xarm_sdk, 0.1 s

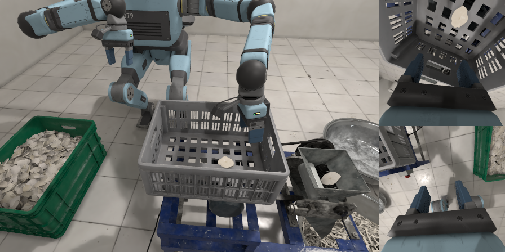R 584 54 856, 26 0 -97, 0 -100 0, 56. L 793 517 758, 15 16 -98, -96 -20 -18, 74. Camera 1260 394 1195, -72 -10 -68, -13 99 -1
right.set_servo_cartesian([583.6, 53.9, 855.9, 179.9, -15.0, 0.0])
right.set_gripper_position(507)
left.set_servo_cartesian([792.7, 517.0, 757.9, -169.6, 7.1, -77.1])
left.set_gripper_position(666)

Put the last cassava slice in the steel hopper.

right.set_servo_cartesian([583.5, 54.0, 856.0, 179.9, -15.0, 0.0])
left.set_servo_cartesian([792.0, 490.3, 712.1, -174.6, 6.2, -82.2])
